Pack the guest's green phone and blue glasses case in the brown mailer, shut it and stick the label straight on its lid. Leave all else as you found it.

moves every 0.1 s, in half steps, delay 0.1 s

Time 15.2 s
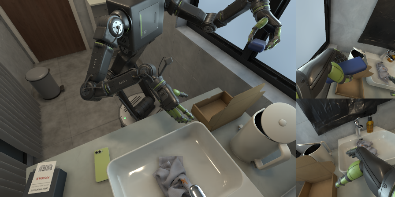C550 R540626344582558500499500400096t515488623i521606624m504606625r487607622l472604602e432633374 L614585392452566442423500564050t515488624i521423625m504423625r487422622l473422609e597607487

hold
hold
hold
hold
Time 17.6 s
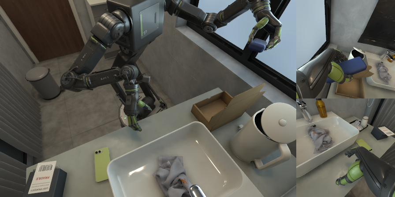C550 R488651342548587484444516418090t515494624i523599625m506599625r490540566l479539559e407626385 L614585392452566442423500564050t515488625i521423625m504423625r487422621l472422609e597607487

R411522483513528520500e479484512
R413518481512530521500
R415514480512530521500
R416512479513530520500
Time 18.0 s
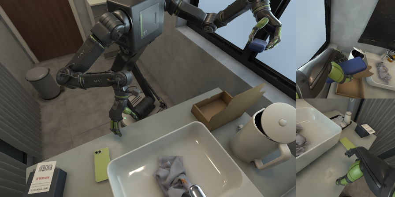C550 R468656338531594485426513434090t515494624i523599625m506599625r490540566l479539559e402623388 L614585392452566442423500564050t515488625i521423625m504423625r487422621l472422609e597607487

R417510476513530520500e486466490
R421508471513530520500e483434471
R427502460513528520500e489416455
R433496451513530520500e502412446
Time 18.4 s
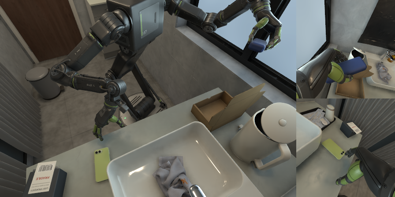C550 R450659331514599491412508454090t515494624i523599625m506599625r490540566l479539559e399612384 L614585392452566442423500564050t515488625i521423625m504423625r487422621l472422609e597607487

R443492447511528519500e515422447
R450490447509526518500e524434450
R463492460508520512500 L501498504t500485498r500501500l501501500
R477492477504512507500
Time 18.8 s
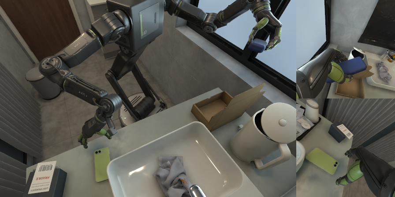C550 R439658320501600497404500472090t515494624i523599625m506599625r490540566l479539559e403598374 L614586391452566442423500564050t515488625i521423625m504423625r487422621l472422609e597607487

R489494495
hold
R498498504
hold
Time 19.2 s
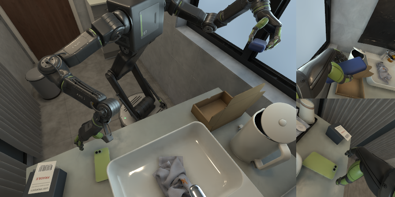C550 R438658319500600498404499473090t515494624i523599625m506599625r490540566l479539559e403597373 L614585392452566442423500564050t515488625i521423625m504423625r487422621l473423609e597607487

hold
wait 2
R502496503
hold
R501496504
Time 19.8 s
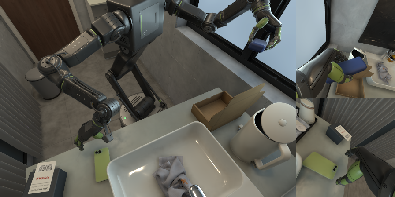C550 R438658318500600498404499473090t515494624i523599625m506599625r490540566l479539559e404597373 L614585392452566442423500564050t515488625i521423625m504423625r487422621l473423609e597607487

hold
hold
hold
Re503508501
Re501516504
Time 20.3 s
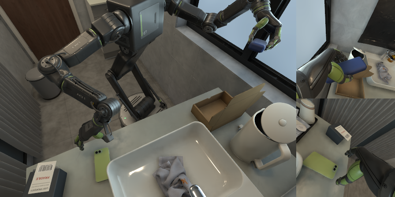C550 R438658319500600498404499473090t515494624i523599625m506599625r490540566l479539559e404598373 L614585392452566442423500564050t515488625i521423625m504423625r487422621l473423609e597607487

hold
hold
Lm501505498l499500500
hold
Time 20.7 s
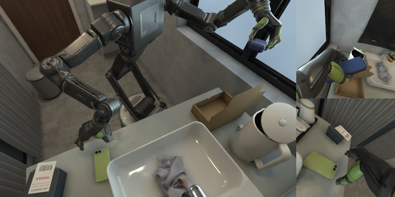C550 R438658319500600498404499473090t515494624i523599625m506599625r490540566l479539559e404599374 L614586392452566442423500564050t515488625i521423625m504423625r487422621l472423609e597607487

hold
R503510491e512472482 Lt500484498l500501500
R507522478e525460469 Lt500483498i499509499l501501500
R507522474e523496480 Lt500482498m500506499
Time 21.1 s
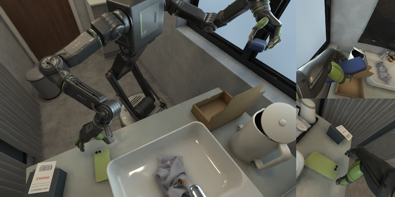C550 R439661316499600498404499473090t515494624i523599625m506599625r490540566l479539559e406595370 L614585392452566442423500564050t515488625i521423625m505423625r487422621l472423609e597607487

R506526469
R510538462500500500500 Ll500501500
R515544458
R518546462
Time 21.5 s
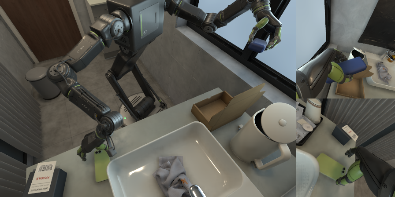C550 R441669308500600499404499474090t515494624i523599625m506599625r490540566l479539559e413608369 L614585392452566442423500564050t515488625i520423625m504423625r487422621l472423609e597607487

R514542471498500501500 Lt501484498i500509499
R509536482
R503532491
R501530497
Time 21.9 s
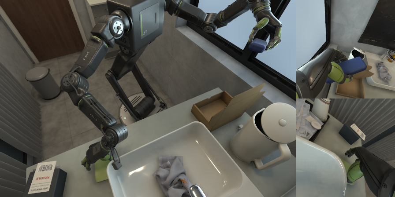C550 R444678302499600499404499474090t515494624i523599625m506599625r490540566l479539559e420616368 L615586392452566442423500564050t516488625i520423626m504423625r487422621l472423609e597607487

R499520503
R499508503
R499500503
hold
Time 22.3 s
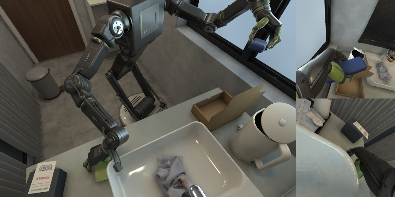C550 R444681302499600498404499474090t515494624i523599625m506599625r490540566l479539559e421618369 L614585392452566442423500564050t516488625i520423626m504423625r487422621l472423609e597607487

Rt500501501
R499504503t500513501i500490500m500489500
R499514503t500513500i500488500m500488500
R498520504t500512500i500489500m500488500
R499522506t501513501i500496500m500495501
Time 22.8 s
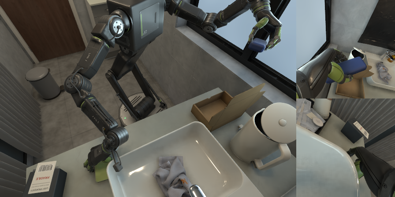C550 R444681302500600497404499474078t514497624i523587626m506592625r490540566l479539559e421618369 L615585392452566442423500564050t516488625i520423626m504423625r487422621l472423609e597607487

Rt501508501i500498500m500495501
Ri500501500 Lt500484498i500508499m500505499l499501500
Rt501508501
R499522506m500495500
Rt501508501
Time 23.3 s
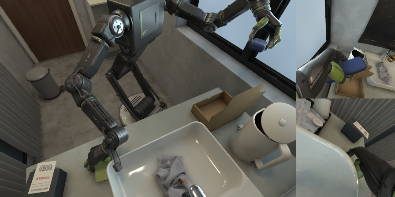C550 R444681302500600497404500474077t514497624i523588626m506592625r490540566l479539559e421618369 L615585392452566442423500564050t515488625i521423626m504423625r487422621l471423609e597607487

hold
Rt501504501m500499501
Rt501516501i500495500m500494500r500500498l500500499
Rt502529500i499489499m500487499r500500497l500500497
Rt503540497i499484499m500482498r500500497
R494512506r500500497l501501497
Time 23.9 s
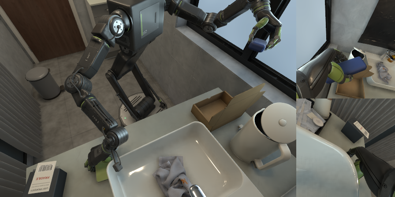C550 R445681302501600498404500473067t513501624i523583625m506583624r490540564l479539557e421618369 L615586392452566442423500564050t515488625i521423626m504423625r487422621l471423609e597607487

R488492503t503533497r500500497
R477468498t502529498i499488499m499491499r500500497l501501498
R467444493t501525499i499488499r500500497l500500498
R466426496t501522499i499489499m500491499l500500498e471448493
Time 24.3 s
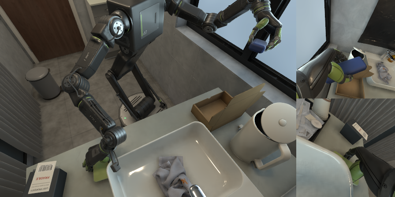C550 R440676301500600498404499474066t514503624i523584626m506585625r490540560l479541554e418614368 L614586391452566442423500564050t515488625i521423626m504423625r487422621l471423609e597607487

R478416500t501520499m500492499r500501497l500500498
R488410501l500501498 Lt499484498l500501500
R496410501t500519500i500490500
R498414501t500518500m500492499r499501499l500501499
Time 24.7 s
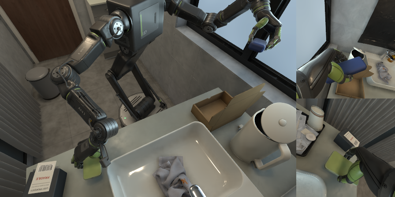C550 R437658300499600498404499473066t514503624i523585625m506585625r490541557l479541552e413602367 L614585392452566442423500564050t515488625i521423626m504423625r487422621l471423609e597607487

R499418503
R501434504t501520499i499489499r500501499
R499456503t501522499m499491498r500502499
R499478503
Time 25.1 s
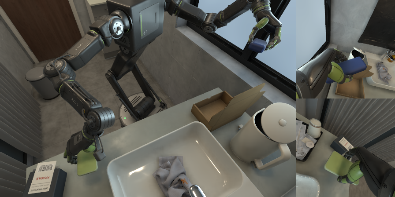C550 R437645300499600498404499473066t514503624i524584626m507585625r490542556l478542551e412597366 L614585392452566442423500564050t515488625i521423626m504423625r487422621l471423609e597607487

hold
Rt501521499m500491499
hold
R499496506
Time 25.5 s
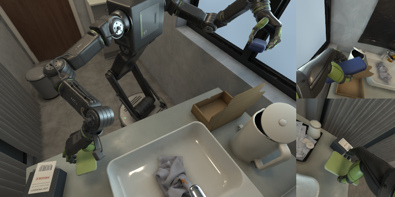C550 R437644300499600498404499473066t514503624i524584625m507585625r490543556l478542551e412596366 L614585391452566442423500564050t515488625i521423626m504423625r487422621l471423609e597607487

hold
Rt501520499
Ri499490499m500492498
R501496504
R519496514494486502500t501519500m500492499
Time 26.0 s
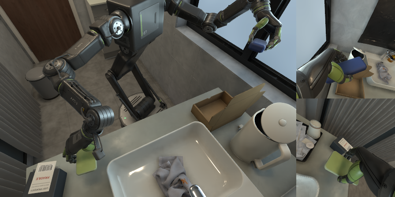C550 R437644300499600498404499473066t514503624i523584625m507585625r490543556l478542551e412596366 L614585392452566442423500564050t515488625i521423626m504423625r487422621l471423609e597607487

R539498526485470503500
R552498535483462504500
R554498538485460503500e496410501 Le500498500
R552498538484462501500
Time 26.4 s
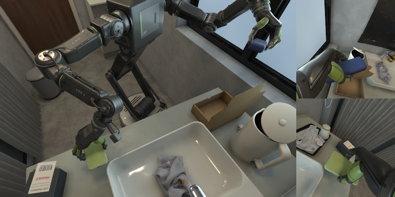C550 R448644306498599486414491450067t514503624i523584625m507585625r490543556l478542551e409582367 L614585392452566442423500564050t515488625i521423626m504423625r487422621l471423609e597607488

R551498536484462501500
R557502539484462501500
R563500540484464501500
R573500545483464500500
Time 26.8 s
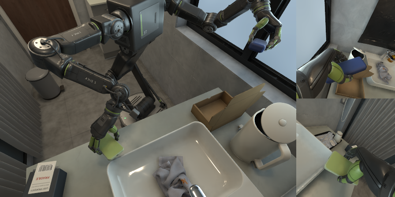C550 R461645313502596474431483430067t514503624i523584625m507585625r490543556l478542551e409577367 L614586392452566442423500564050t515488625i521423626m504423625r487422621l471423609e597607488

R582496551484466498500
R589494554483468497500
R596494556485468496500t501520499
R597494555487470494500
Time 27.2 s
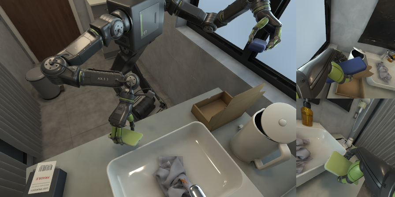C550 R480644324511593464450474417067t514503624i523584625m507585625r490543556l478542551e411602368 L614585392452566442423500564050t515488625i521423626m504423625r487422621l471423609e597607488

R602492555489470495500e558592500
R602490555493472497500e569576495
R601488553496472498500
R599490551499472498500t502518500
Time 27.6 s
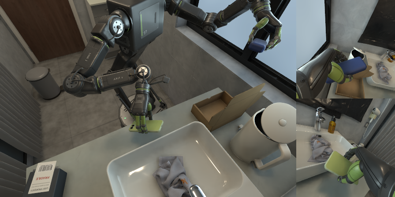C550 R502643335521590462468470410066t514503624i523584625m507585625r490543556l478542551e425620368 L615586392452566442423500564050t515488625i521423626m504423625r487422621l471423609e597607488

R601492550500474500500i500491500
R600494548501474502500
R603496549504474502500t501518500e590530497
R601498546506474506500e591520499
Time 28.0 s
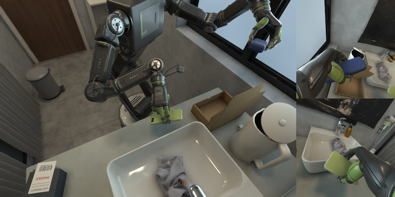C550 R525642345527591468486471405067t514503624i524584625m507585625r490543556l478542551e444630368 L614586392452566442423500564050t515488625i521423626m504423625r487422621l471423609e597607488

R603500546507474507500e594516504
R602504547507476507500e594512507
R602506545508476509500t501519499i499490499m499492498e594506511
R604512543511476512500e595502516
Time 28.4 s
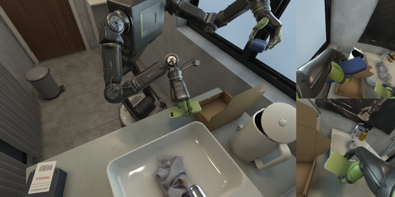C550 R548644355526594479506476403067t514503624i524584625m507585625r490543556l478542551e465632369 L615586392452566442423500564050t515488625i521423626m504423625r487422621l471423609e597607488

R601514543512476514500e593496520
R600520541512478514500e590492524
R599522540510478515500t501518500i499492500m500494499e590486526
R599526540509478518500t501516500e592480532 Lt499484498i501508499r500500501l501501500
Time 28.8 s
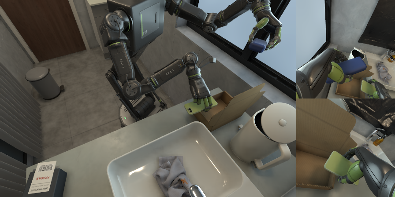C550 R571648364517598490525486404067t514503624i523584625m506585625r490543556l478542551e485631374 L615586392452566442423500564050t515488625i521423626m504423625r487422621l471423609e597607488

R596528539509480518500i500493500e589476539
R591526535508482516500i500492500e584474542
R581526530507486514500e576472541 Lr500502500
R552518520507490510500
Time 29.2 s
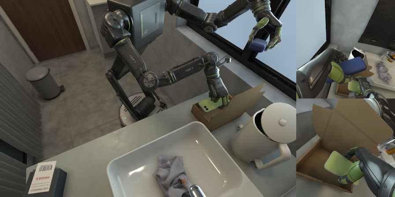C550 R591655372504600498539497408067t514503624i524584626m507585625r490543556l478542551e504625383 L615586392452566442423500564050t515488625i522423626m504423625r487422622l472423609e597607488

R526508509503494505500
R506500501
R498498501 Lr501502499
hold
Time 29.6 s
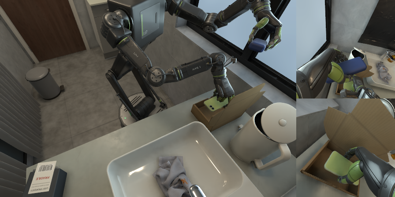C550 R594656374502600500542499409067t514503624i524584626m507585625r490543556l478542551e507623385 L615585392452566442423500564050t515488625i522423626m504423625r487422622l472423609e597607488

hold
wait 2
R496496498
R493496497 Lt501484498r500501500l499501500
hold
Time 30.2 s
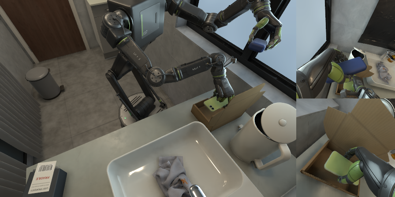C550 R594656374502600500542499409067t514503624i524584626m507585625r490543556l478542551e507624385 L615586392452566442423500564050t515488625i522423626m504423625r488422622l472423609e597607488

hold
hold
R504524492
R510550486
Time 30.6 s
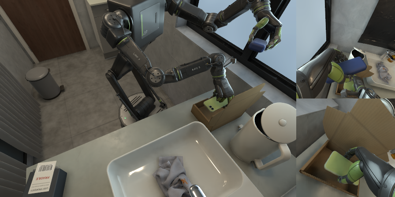C550 R594657373502600500542499409067t514503624i524584626m507585625r490543556l478542551e507624385 L615586392452566442423500564050t515488625i522423626m504423625r488422622l472423609e597607488

R507566488
R504566495
R497562499
R496548501499498498500
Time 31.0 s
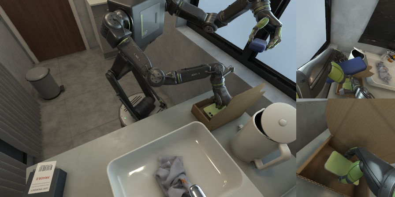C550 R596672371502600500542499409067t514503624i524584626m507585625r490543556l478542551e506628389 L615586392452566442423500564050t515488625i522423626m504423625r488422622l472423609e597607488

R496538501
R498526501 Li499508499l501502500
R498512501
Rt501517500
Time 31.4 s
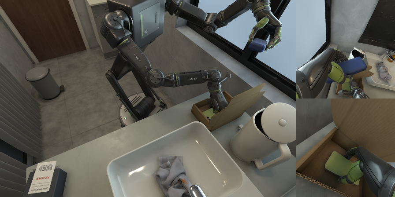C550 R596679371502600500542499409067t513503624i524584626m507585625r490543556l478542551e506630391 L615585392452566442423500564050t515488625i521423626m504423625r488422622l472423609e597607488

hold
hold
R496504501t501509501i499496500m500497500
Rt500500499i500499500m500499500
Rt500498500i500502500m500502500
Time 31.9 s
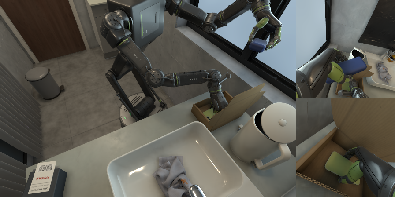C550 R596679371503600500542499409068t513502624i523585626m507585625r490543556l478542551e506630391 L615586392452566442423500564050t515488625i521423626m504423625r488422622l472423609e597607488

Rt500496500i500504500m500504500
Rt500492500i500511500m500512500r500499502l500499501
Rt501492500i500511500r500500504l500500503
Rt502494500i500506499m500509500r500499504l500499503
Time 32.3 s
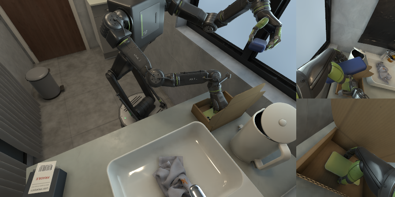C550 R596679371503600499542498409084t513494624i524595626m507593624r490542558l478541552e506630391 L615585392452566442423500564050t515488625i521423625m504423625r488422622l472423609e597607488

Rt502499501m500507501r500498506l501498505
Rm499505501r500498505l501498504
Rt501501500r500499504l500500503 Ll499501500
Rt501501500m500499500r500500503l500500503
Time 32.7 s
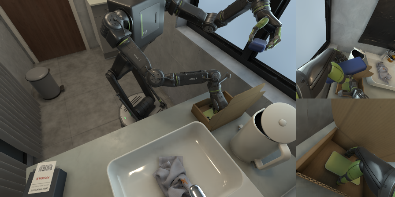C550 R596679371503600499542498409088t514494625i524596625m506598625r490540564l479539558e506630391 L615585392452566442423500564050t515488625i521423625m504423625r488422622l472423609e597607488

Rt501507501i500496501m500495500r500500501l500500501
R494484499t501514502i500493501m500492500r500500497l501500498
R494446499t501515502m500491500r500500497e504482485
R496416501t500498499i500504500m500503500r500500501l500500501e504472478
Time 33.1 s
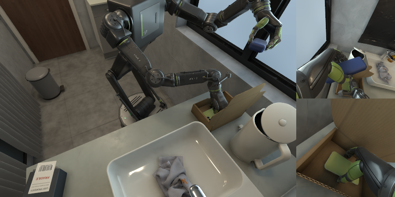C550 R596675371502600500542499409070t515505626i524590626m506590625r490540563l479540557e506629389 L615586392452566442423500564050t515488625i521423625m504423625r488422622l471423609e597607488

R491408501497500499500r500500502l500500502e504472478
R481416503492498496500r500500502e490486475
R466428506486496490500r500500501l500500501e473500470
R452438508479494487500
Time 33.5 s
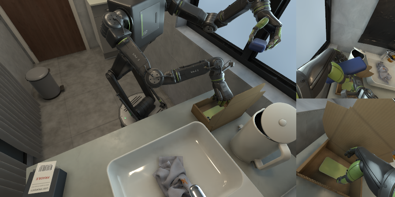C550 R592657372506600493543491410083t515498625i524596626m506596625r490540565l479540559e503626383 L615586392452566442423500564050t515488625i521423625m504423625r488422622l471423609e597607488

R447444507473494485500
R449448503471494481500
R457450500471492481500
R468450495469492482500
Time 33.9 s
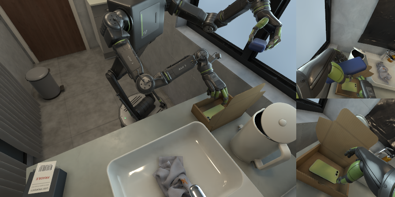C550 R583645371520594473545466417083t515497624i524596626m506596625r490540566l478539559e492628376 L615585392452566442423500564050t515488625i521423625m504423625r488422622l471423609e597607488

R473452492468492481500
R477452491469492480500e468490473
R482450488471492481500
R487448485469492482500 L489516495502504499500
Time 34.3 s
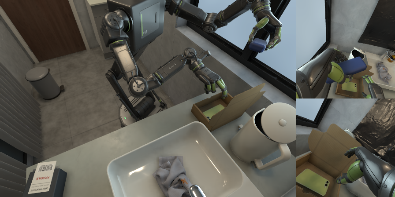C550 R578634368535581454543442431084t515497624i524596626m506596625r490540566l478539559e484626371 L615586392452566442423500564050t515488625i521423625m504423625r488422622l471423609e597607488

R491450482468492481500 L479550483504510495500
R497452478468492481500 L471578474506514491500
R505452472469492480500 L468584473506516491500t500484498i501508499m500504500r499501500l501502500
R515452468469492480500e489480483 L468584473506518491500
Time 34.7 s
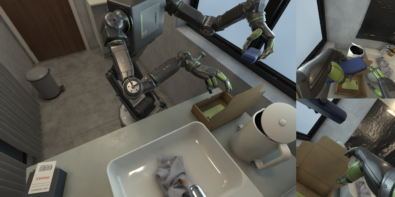C550 R579623363549562439536422450084t515497624i524596626m506596625r490540566l478539559e479624367 L609600387450571450430501571050t515488625i521423626m504423625r488422622l472423609e594614487

R523452466469492480500e494478484 L468582473506518491500
R521464474476494485500 L468582473508516490500
R509482489 L466582475508516490500
R502494499 L466584475506516491500t500485498l500501500
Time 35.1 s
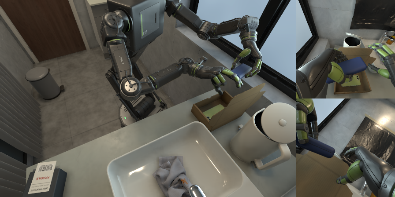C550 R583615357557546432529411465084t515497624i524596626m506596625r490540566l478539559e478621365 L603619381449577460440502580050t515488625i522423626m504423626r487422622l472423609e590620484

L469582475506516491500
L469582475506516491500t500486498i500507499
L468582473506516491500
L469580475506516491500
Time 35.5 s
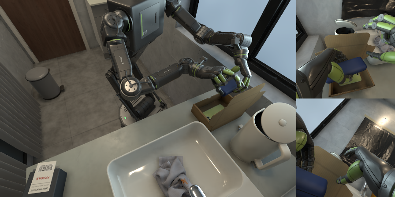C550 R583615357557546432529411465084t515497624i524596626m506596625r490540566l478539559e478621365 L596638375450581470450501587050t515488624i522423626m504423626r487422622l472423609e585624480

L471572478506514491500
L477554484506510494500
L484532491502506496500
L493512497
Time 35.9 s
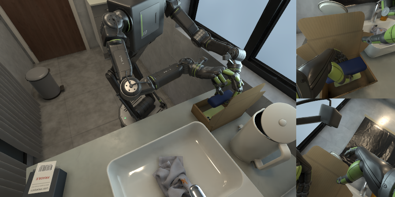C550 R583615357557546432529411465084t515497624i524596626m506596625r490540566l478539559e478621365 L592651371452585477458500591050t515488624i522423626m504423626r487422622l472423609e581626476

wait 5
R499496503
hold
hold
hold
L502524496
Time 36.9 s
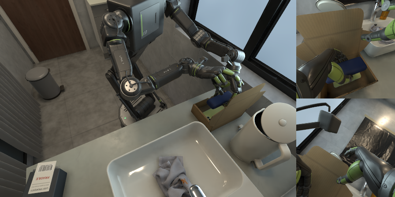C550 R583615357557546432529411465084t515497624i524596626m506596625r490540566l478539559e478621365 L591652371452585477458500591050t515488624i522423626m504423626r487422622l472423609e581626476

L507552493
R499498503 L506568494500502500500
L503568498t500485499i499507499m501504499r501501500l499501500
L500560500
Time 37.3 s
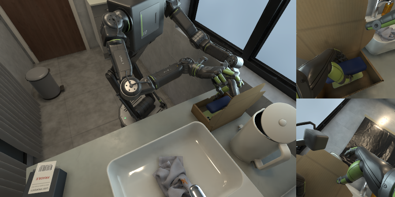C550 R583615357557546432529411465084t515497624i524596626m506596625r490540566l478539559e479621365 L593663370452585478459500591050t515488624i522423625m504423626r487422622l472423609e577628473

L499550503
L498538504
L498526504
L499512503
